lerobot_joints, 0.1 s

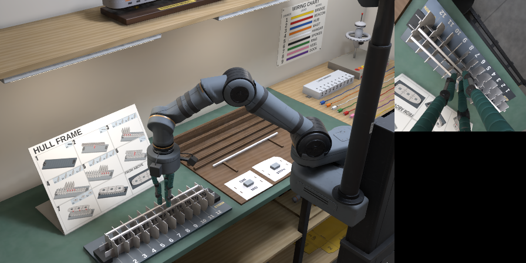R joints -73 21 45 79 -18 65 -55, 376 499 104, 1 0 -100, -100 0 -1, 18. Torso joints 809. Base. Camera -621 1228 1125, 64 -56 -53, -65 -76 1
{"j1.pos": -73.1, "j2.pos": 20.5, "j3.pos": 45.3, "j4.pos": 79.4, "j5.pos": -18.2, "j6.pos": 64.6, "j7.pos": -54.8, "grip.pos": 14, "t1.pos": 808.6, "forward.pos": 0.0, "left.pos": 0.0, "turn_left.pos": 0.0}

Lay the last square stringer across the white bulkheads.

{"j1.pos": -72.4, "j2.pos": 23.5, "j3.pos": 41.0, "j4.pos": 87.5, "j5.pos": -16.8, "j6.pos": 60.2, "j7.pos": -56.9, "grip.pos": 14, "t1.pos": 808.6, "forward.pos": 0.0, "left.pos": 0.0, "turn_left.pos": 0.0}
